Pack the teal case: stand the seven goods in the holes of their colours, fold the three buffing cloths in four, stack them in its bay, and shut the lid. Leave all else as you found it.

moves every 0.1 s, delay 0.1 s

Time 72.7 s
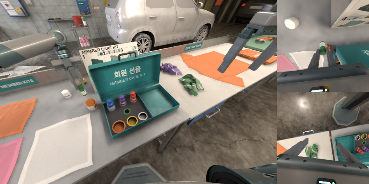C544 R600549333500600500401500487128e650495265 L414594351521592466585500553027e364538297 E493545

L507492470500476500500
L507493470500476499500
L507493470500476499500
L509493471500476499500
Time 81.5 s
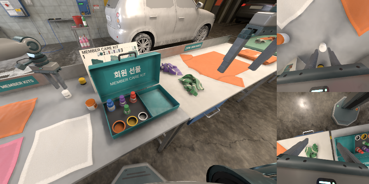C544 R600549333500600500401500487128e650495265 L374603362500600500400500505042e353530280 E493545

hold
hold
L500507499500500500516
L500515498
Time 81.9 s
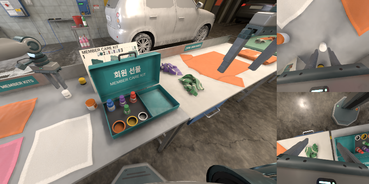C544 R600549333500600500401500487128e650495265 L374603363500600500400500505056e353530280 E493545

L500524498
L500527498
L500526498
L500521498e501506504
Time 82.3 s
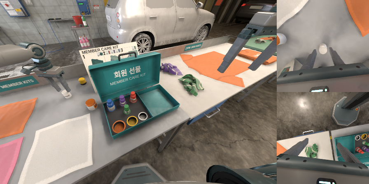C544 R600549333500600500401500487128e650495265 L374611362500600500400500505058e352533280 E493545

L500513498
hold
hold
hold
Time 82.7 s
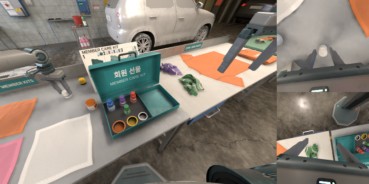C544 R600549333500600500401500487128e650495265 L374616362500600500400500505058e352534281 E493545

hold
L500499499500500500496
hold
L500499499500500500496
L500499499500500500496
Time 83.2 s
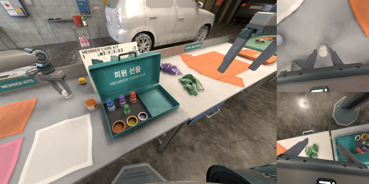C544 R600549333500600500401500487128e650495265 L374615362500600500400500505052e352534281 E493545

L500499499500500500496
L500499499500500500496
L500499499500500500496
L500499499500500500496
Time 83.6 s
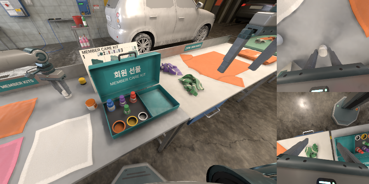C544 R600549333500600500401500487128e650495265 L374615362500600500400500505044e352534281 E493545

L501499499500500500496
L501499499500500500496
hold
L500499499501500500496
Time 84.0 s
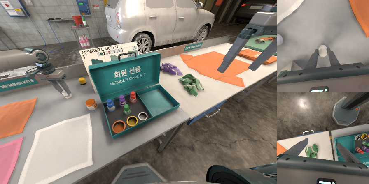C544 R600549333500600500401500487128e650495265 L375615362500600500400500505039e352534281 E493545

hold
hold
hold
hold
L500491500
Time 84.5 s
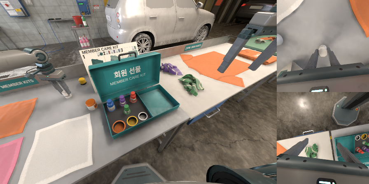C544 R600549333500600500401500487128e650495265 L374615362500600500400500505039e352534280 E493545

L500480500
L501464499
L504453496
L516455486
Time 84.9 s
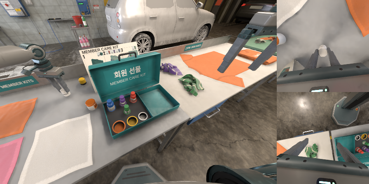C544 R600549333500600500401500487128e650495265 L375609362500600501400500505039e352532280 E493545

L530464474e498482489
L542478463499500500500e496485486
L548487457
L551492455499500500500
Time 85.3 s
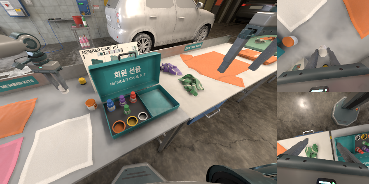C544 R600549333500600500401500487128e650495265 L384598354500600501400500505039e351527276 E493545

L552494455
L552495454
L552496454e502491498
L552496454e504487500
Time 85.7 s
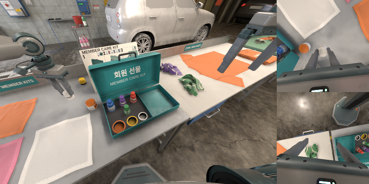C544 R600549333500600500401500487128e650495265 L401596340499600501400499505039e350524272 E493545

L553495454
L553495454
L553495454
L553496455
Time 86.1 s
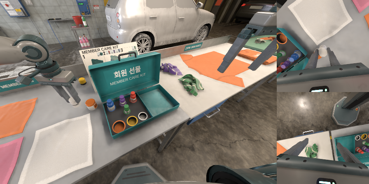C544 R600549333500600500401500487128e649495265 L419594326499600501400499505039e352520273 E493545

L553496456
L557497463e528477529
L561497471e539474538
L565499481e549473546
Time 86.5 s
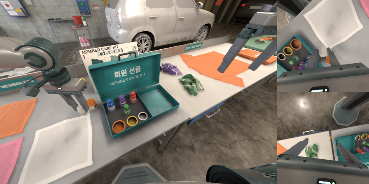C544 R600549333500600500401500487128e650495265 L437593313499600501400499505039e358514279 E493545

L568500489e557475549
L569500494
L570501496
L570501498
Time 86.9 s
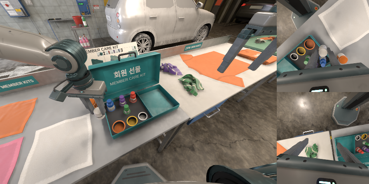C544 R600549333500600500401500487128e649495265 L461593310499600500400499505039e381503299 E493545

L569502501
L568504506e569493535
L566505513e567497531
L565507517e566502528
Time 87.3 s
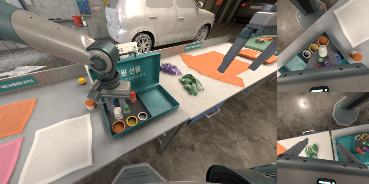C544 R600549333500600500401500487128e649495265 L483594312499600500400499505039e403500311 E493545

L563509519e563507526
L557513518e557512523
L549518516e550516520
L534520511e536516515
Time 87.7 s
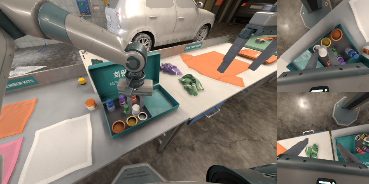C544 R600549333500600500401500487128e649495265 L501598318499600499400499505039e419501318 E493545

L521520507e523514511
L509513503
hold
hold
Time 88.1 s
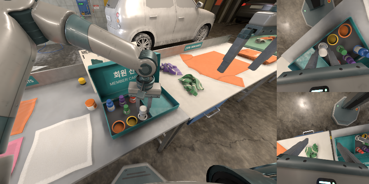C544 R599549333500600500401500487128e649495265 L508604320500600500400500505039e429506322 E493545

hold
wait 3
L498499499
hold
hold
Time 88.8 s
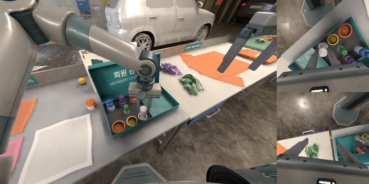C544 R600549333500600500401500487128e649495265 L508604320500600500400500505039e429506322 E493545

hold
L499505499
L499511499
L499515498
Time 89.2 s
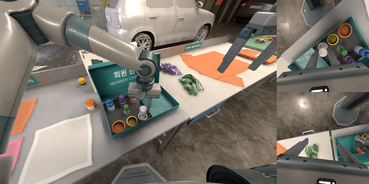C544 R600549333500600500401500487128e649495265 L508605320500600500400500505039e429506322 E493545

L499514498
L499513498
L499511499
L499510499
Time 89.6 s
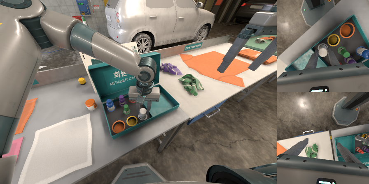C544 R600549333500600500401500487128e649495265 L508610320500600500400500505039e429509324 E493545

L499509499
L499510499
L499509499
L499506499
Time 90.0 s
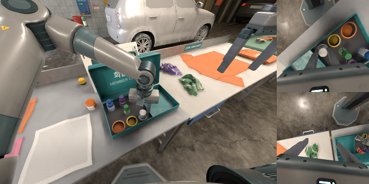C544 R600549333500600500401500487128e649495265 L508613320500600500400500505039e430511325 E493545

hold
hold
hold
L499500499500500500510
L499500499500500500507
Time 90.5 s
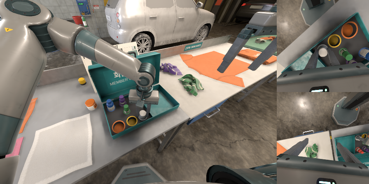C544 R600549333500600500401500487128e649495265 L508615320500600500400500505039e430512325 E493545

hold
hold
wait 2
L500490499
L499480499
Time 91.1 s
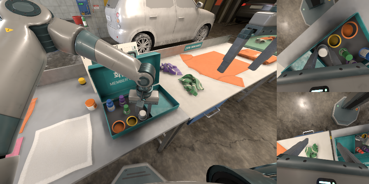C544 R600549333500600500401500487128e649495265 L508615320500600500400500505046e430513325 E493545

L498465499e493480490
L493456497e487475487
L479457493e473475484
L461465489500501500500e457480482
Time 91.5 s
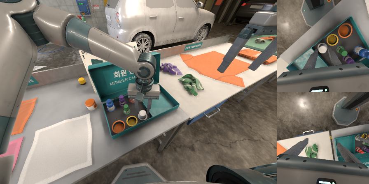C544 R600549333500600500401500487128e649495265 L507604320500600500400500505046e428507322 E493545

L446477485e445487480
L438485484500502500500e438493478
L435490483e436498476
L435492483500502500500e435501472
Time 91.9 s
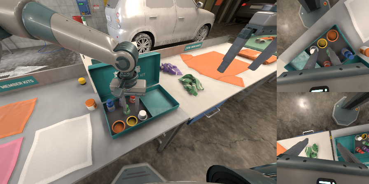C544 R600549333500600500401500487128e649495265 L490596316500600500400500507046e412501316 E493545

L434493486500503501500e434505469
L434495490500504501500e433510466
L433497496501506500500e433515462
L433498501502507500500
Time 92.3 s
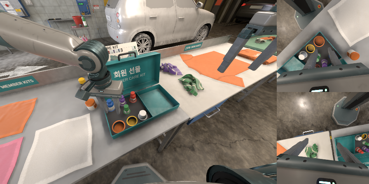C544 R600549333500600500401500487128e649495265 L469594312501600501401500510046e390502305 E493545

L433499504502508500500
L433499505502509501500
L434500508502509500500
L435500512503509500500e452527451
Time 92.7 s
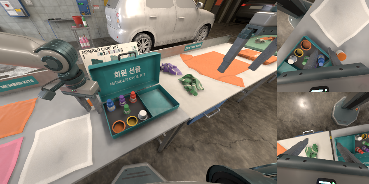C544 R600549333500600500401500487128e649495265 L447594313501600503402501520046e368509290 E493545

L441501524503509500500e461525459
L447502536503509500500e474522472
L454502546503509500500e484520485
L457503552503509500500e490518493
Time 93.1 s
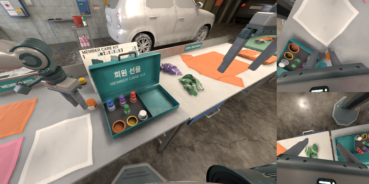C544 R600549333500600500401500487128e650495266 L428594321503600506405501530046e354518276 E493545

L459503553503509500500e495514499
L459503553503510500500e498512503
L460503553503510500500e500510506
L460503554503509500500e502510509
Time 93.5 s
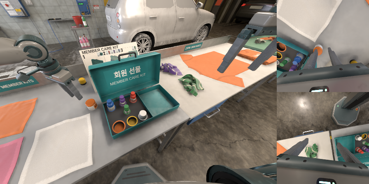C544 R600549333500600500401500487128e650495265 L414596338505600507408501540046e351524273 E493545

L460503555503509500500e505508513
L460502555503509500500
L461502555503509499500
L463503555503509499500
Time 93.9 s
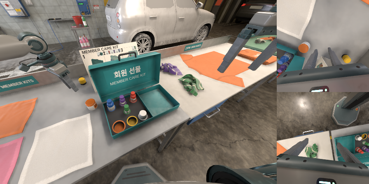C544 R600549333500600500401500487128e650495265 L400596356506599509413501550046e351527276 E493545

L468505557503509500500
L474508560503508500500e524506538
L483510563503508500500
L489512564502507501500
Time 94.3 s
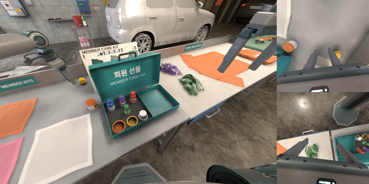C544 R600549333500600500401500487128e650495265 L388599377509599510419502559046e358530288 E493545

L493512561502506501500
L496512555501505501500
L498509544501504501500
L500506532
